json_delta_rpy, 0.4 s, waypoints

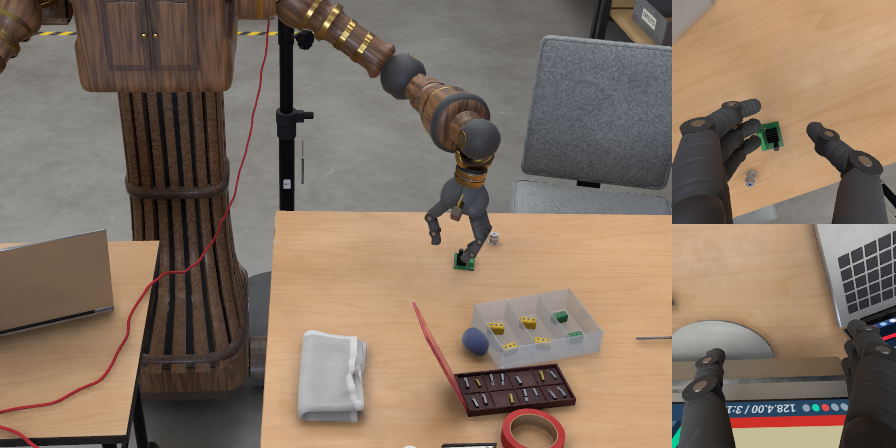R 661 -452 115, 0 0 -100, 0 100 0, 126, tips 0 -75 145, 23 74 147, 0 74 147, -23 74 147. L 488 601 84, 1 -11 -99, -46 -88 9, 50, tips 0 34 145, 23 -33 147, 0 -33 146, -23 -33 146. Camera 1901 248 1085, -83 7 -56, 7 100 3

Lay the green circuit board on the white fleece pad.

{"right": {"position": {"x": 0.1, "y": -0.1, "z": -0.1}}, "left": {"position": {"x": -43.7, "y": 39.4, "z": -10.3}, "rotation": {"roll": 0.1, "pitch": 4.0, "yaw": 13.0}, "grip": 0.40, "thumb": {"thumb_x": 0.0, "thumb_y": 0.9, "thumb_z": -0.1}, "index": {"index_x": 0.0, "index_y": 0.0, "index_z": -0.1}, "middle": {"middle_x": 0.0, "middle_y": -0.1, "middle_z": -0.1}, "ring": {"ring_x": 0.0, "ring_y": 0.1, "ring_z": -0.1}}}
